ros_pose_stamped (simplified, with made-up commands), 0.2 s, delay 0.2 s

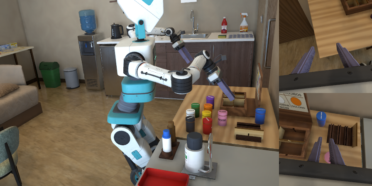R 548 -198 949, 57 -14 -81, -25 -97 0, 23. L 371 395 1010, 54 -20 -82, -34 -94 0, 70. Base. Camera 262 -1449 1459, -14 93 -35, 99 12 -8
right_pose: {position: {x: 0.5484, y: -0.1981, z: 0.9487}, orientation: {x: 0.944, y: -0.118, z: 0.307, w: 0.036}}
right_gripper: {position: 0.0227}
left_pose: {position: {x: 0.3714, y: 0.3950, z: 1.0099}, orientation: {x: 0.939, y: -0.166, z: 0.297, w: 0.054}}
left_gripper: {position: 0.0698}
base: {forward: 0.0000, left: 0.0000, turn_left: 0.000}

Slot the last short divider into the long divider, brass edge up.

right_pose: {position: {x: 0.5382, y: -0.2908, z: 0.9299}, orientation: {x: 0.944, y: -0.120, z: 0.304, w: 0.039}}
left_pose: {position: {x: 0.3713, y: 0.3951, z: 1.0100}, orientation: {x: 0.939, y: -0.165, z: 0.297, w: 0.053}}
